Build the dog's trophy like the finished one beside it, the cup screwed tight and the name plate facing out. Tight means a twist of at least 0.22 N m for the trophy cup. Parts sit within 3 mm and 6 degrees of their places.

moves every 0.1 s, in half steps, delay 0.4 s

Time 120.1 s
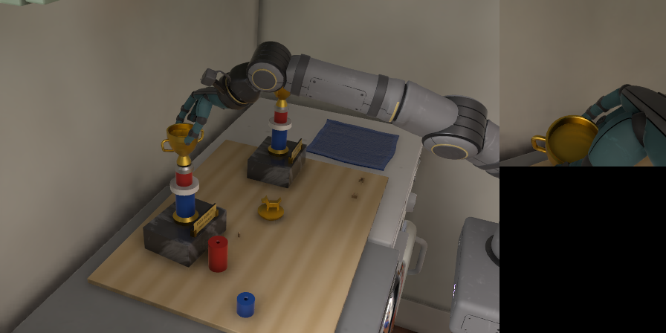C531 R478611461448583479463500593035t512508604i513574606m505537553e590593437

R501498502t499500500i500501500m500499501
Rt500499500i500501500
Rt500498500i500501500
Rt500498500i500502500
Rt500494500i500505500m500500501
Rt500491500i500507500m500500504
Ri500504500m500500505
R501496502i500499500m500500505
R504484503502498499500t501499500m500500505
R506468504505494497500
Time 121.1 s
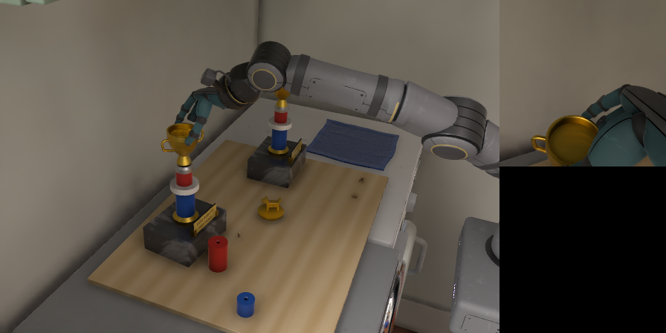C531 R478611461448583479463500593046t512501605i513582606m505537555e590593437

R509466504513486495500
R510470502521476492500
R513480503528472488500
R513486503532468488500
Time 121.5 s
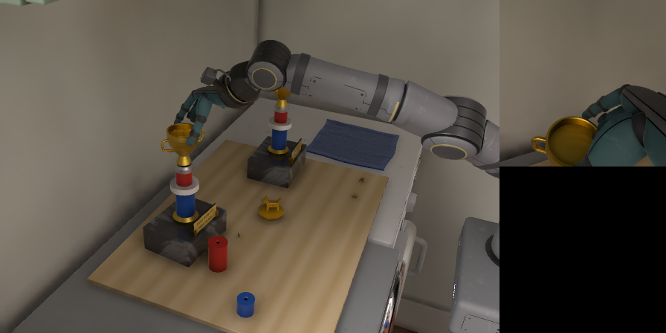C531 R478609462448583479462500593050t513497605i513581606m505537561e590593438

R511490504535470489500
R510492502538470490500
R511494504538472490500
R513496503540472491500
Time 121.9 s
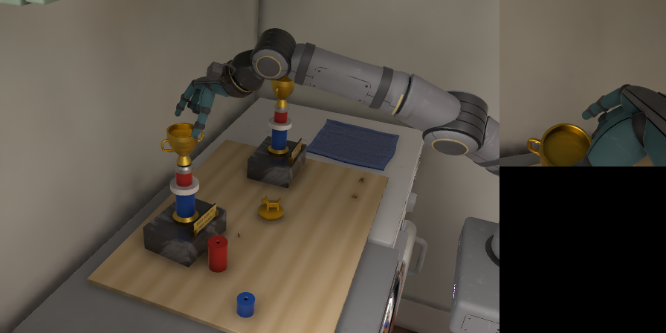C531 R480606462455588484450490586049t513497605i513581606m505537562e591591438

R513498504541474493500
R513498503542476494500
R513500504543478496500
R514502506543480496500e526486462
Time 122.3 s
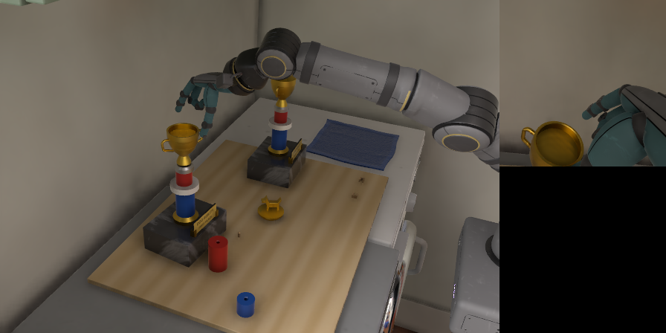C531 R482605462462592496436477573049t513497605i513581606m505537562e594587435

R515506508538484499500
R517510512530488498500
R514508511518494500500
hold
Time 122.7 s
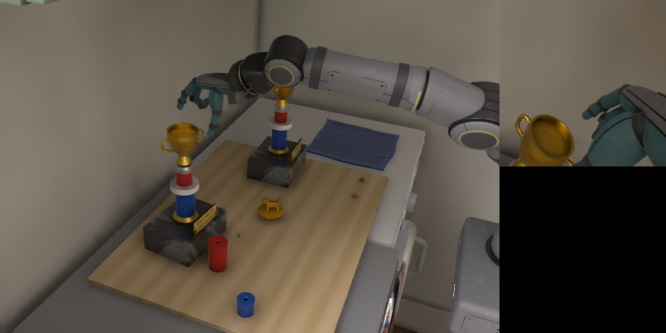C531 R484605463464592513427464558049t513497605i513581606m505537562e598584430

hold
hold
hold
hold
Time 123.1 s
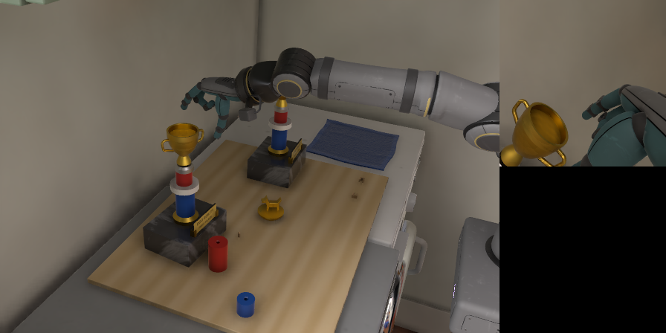C531 R486606465463590523424457549049t513497605i513581606m505537562e601582426

hold
hold
R502500504
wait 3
R499500503
Rt511506501i500506498m500500504
Rt536527497i503518493m499506524
Rt548551483i506528486m498540543
Rt534567467i508531479m498578528
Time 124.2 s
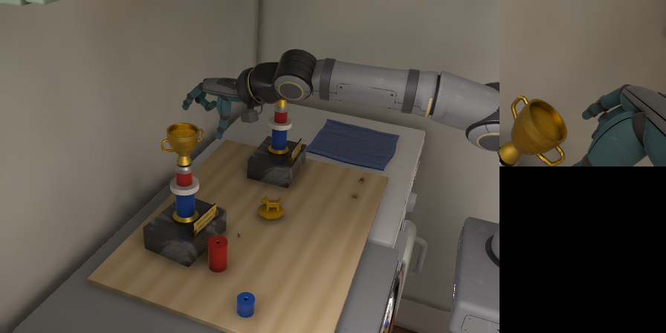C531 R486606465463590523424457549049t513497605i513581606m505537562e601582426

Rt499567460i507521484m499580501
Rm500551484
Rt486521486i502504495
Rt493507495m500508492
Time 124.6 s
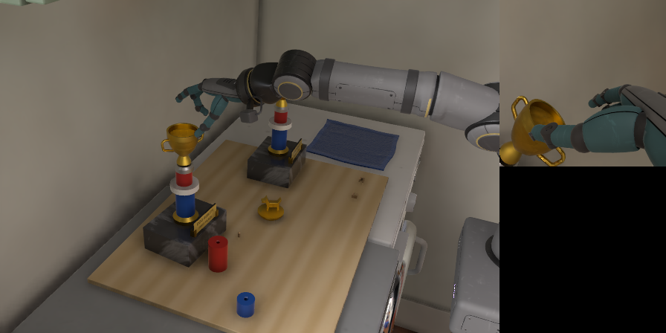C531 R486607465463590523424457549036t563542591i518609593m504574606e601582426

Rt496503498m500494504
Ri500501499m500484512
Rm500480513
Rm500479511
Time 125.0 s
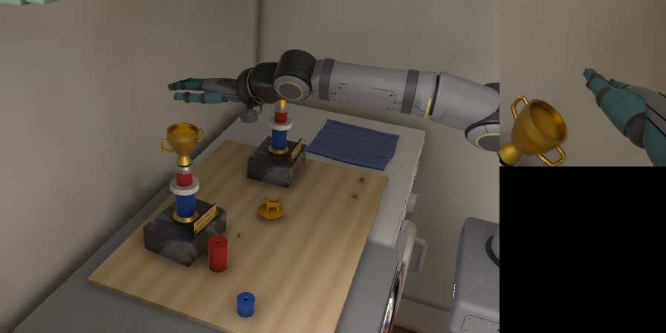C531 R486607465463590523424457549024t550586563i523620582m503625590e601582426

Rm500480508
Rm500484504
Rm500488502
Rm500492500
